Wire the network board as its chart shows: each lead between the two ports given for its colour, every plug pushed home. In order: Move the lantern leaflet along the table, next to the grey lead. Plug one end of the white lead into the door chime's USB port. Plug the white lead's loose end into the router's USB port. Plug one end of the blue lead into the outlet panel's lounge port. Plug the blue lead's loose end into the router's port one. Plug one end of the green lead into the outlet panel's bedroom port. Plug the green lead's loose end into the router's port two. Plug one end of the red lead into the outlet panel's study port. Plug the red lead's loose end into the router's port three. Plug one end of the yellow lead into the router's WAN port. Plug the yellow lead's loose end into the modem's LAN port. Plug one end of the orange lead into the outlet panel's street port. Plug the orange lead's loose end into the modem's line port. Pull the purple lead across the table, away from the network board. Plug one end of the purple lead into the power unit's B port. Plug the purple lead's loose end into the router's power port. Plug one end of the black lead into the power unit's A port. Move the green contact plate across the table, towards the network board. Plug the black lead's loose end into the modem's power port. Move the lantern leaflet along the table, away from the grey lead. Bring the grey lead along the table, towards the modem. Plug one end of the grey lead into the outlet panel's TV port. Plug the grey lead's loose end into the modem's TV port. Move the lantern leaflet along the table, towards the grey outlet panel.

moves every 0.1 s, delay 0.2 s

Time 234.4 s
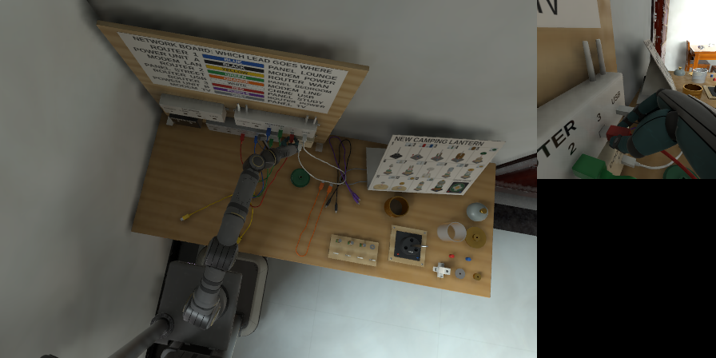C578 R527789349519564574598494481003t513529605i514551606m506538552e469743246

R500500501t504525489i505475488
R499500502
R498500503
R498500505
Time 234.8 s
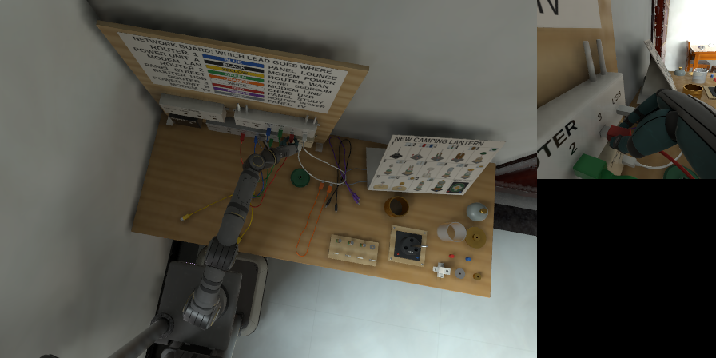C578 R527789349518564574598494481003t513529605i513551606m506538552e469743246

R499501506
R499501507
R499502506
hold
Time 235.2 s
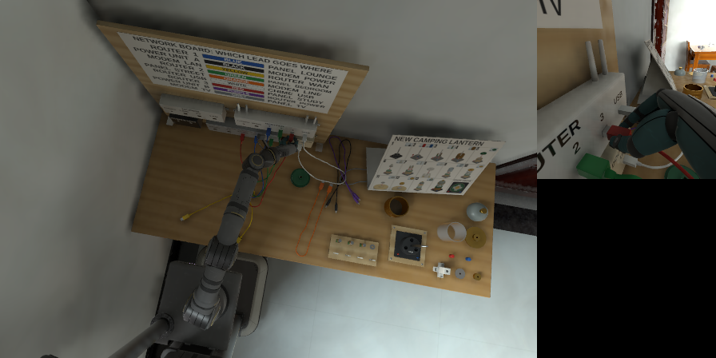C578 R526789350519564574598494481003t514529605i513551606m506538552e468744246

hold
hold
R501500502t502522491i504476490
R502500500500500500500t501510497i502489497
R502501497t500499500i499500500
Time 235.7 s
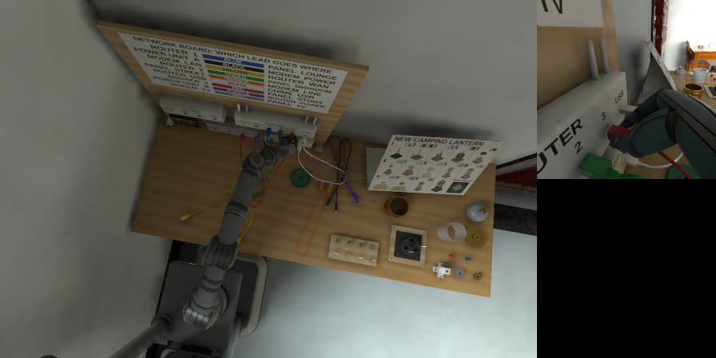C578 R526789351519564574598494481003t514530605i513552606m506538552e469744247

R501502494i499501500
R500504488t500499500i499501500
R500504484t500499500i500502500
R500503487t500497499i500504499
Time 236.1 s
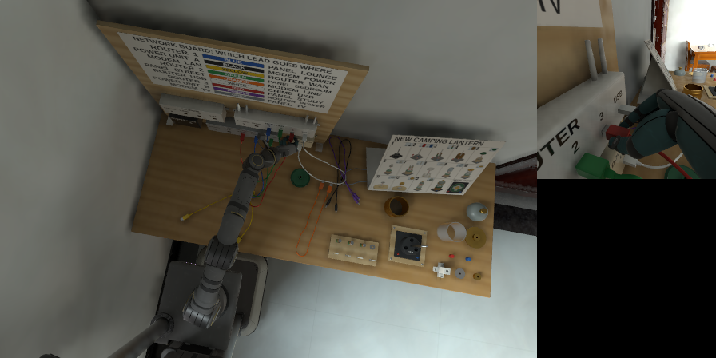C578 R527789350519564574598494481006t514527605i513554606m506538552e468743246

Rt499495499m500499504
Rt499495499i500502499m500498506
R500500499t499498500m500500505
Ri500499500m500500504
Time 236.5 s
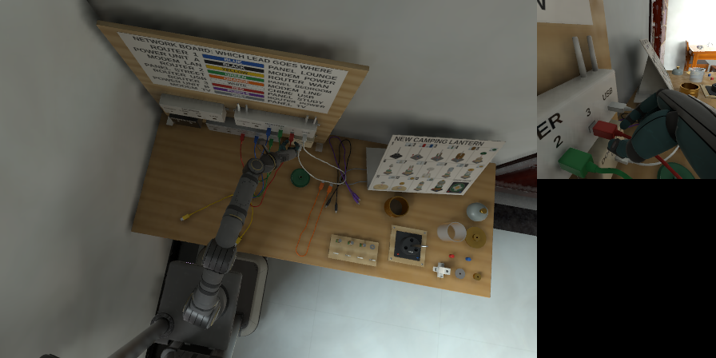C578 R527790346519564574598493481011t514523604i513557605m506537555e468740244

Rm499501503
hold
Rt499505500i500495500m500500503
hold
Rt500504500i501495500
